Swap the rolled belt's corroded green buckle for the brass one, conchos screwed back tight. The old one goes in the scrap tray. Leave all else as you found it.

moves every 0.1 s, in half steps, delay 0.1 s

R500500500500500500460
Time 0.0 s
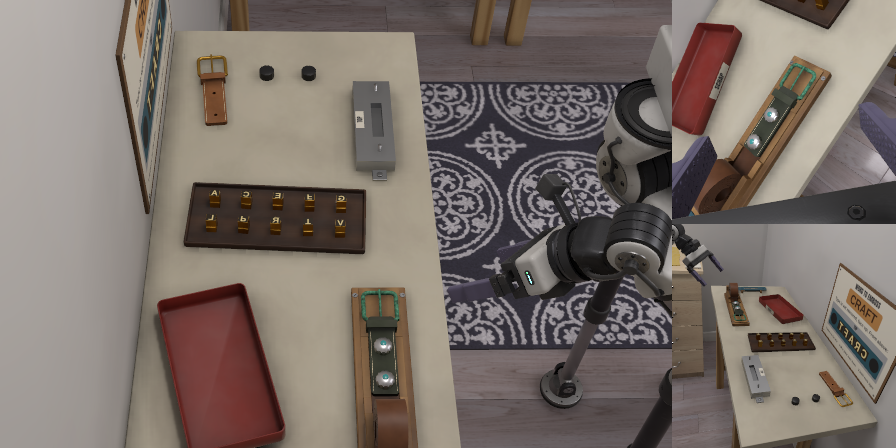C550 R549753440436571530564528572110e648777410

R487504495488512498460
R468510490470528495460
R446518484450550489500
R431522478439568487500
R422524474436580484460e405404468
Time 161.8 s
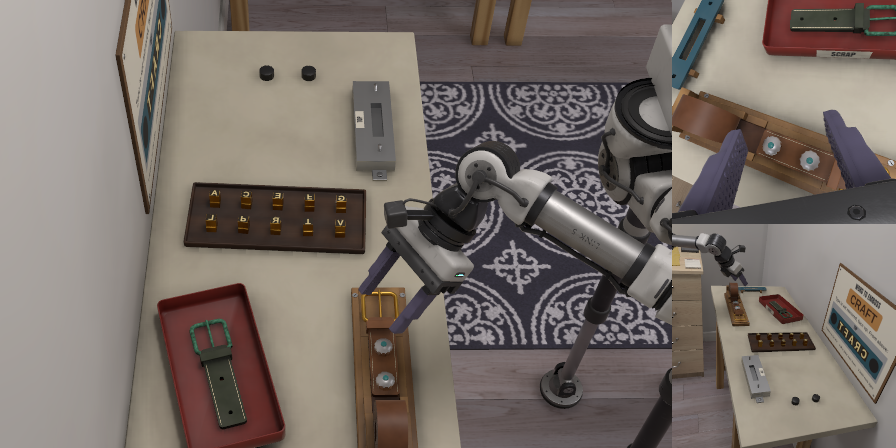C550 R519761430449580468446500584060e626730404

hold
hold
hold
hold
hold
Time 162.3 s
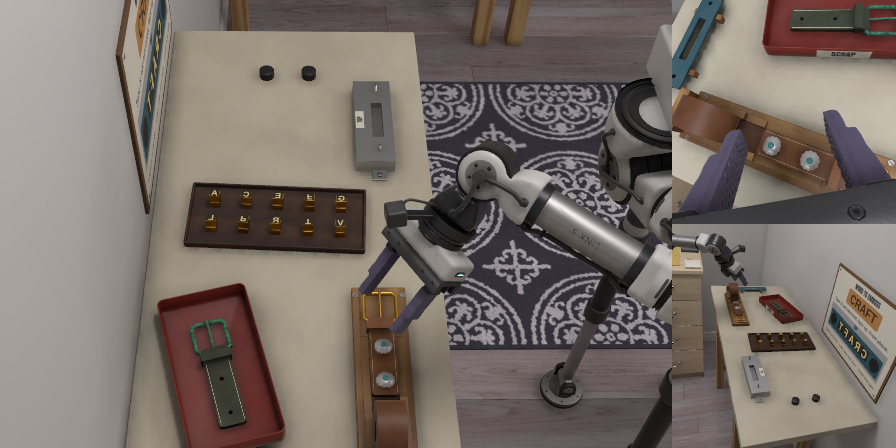C550 R519761430449580468447500584060e626730404

done
